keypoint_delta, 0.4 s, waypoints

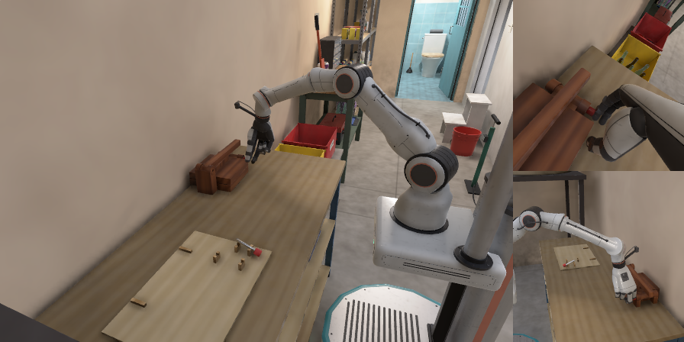R -47 636 1331, -32 86 -40, 23 48 85, 38, tips 22 36 176, 33 96 178, 9 96 178, -14 57 94, -30 56 85. Base. Camera 710, -1 47 88, 100 3 0

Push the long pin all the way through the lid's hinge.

R532467487500499495500503503t500500500i502502501m500500500r500500500l500500500 B500500500
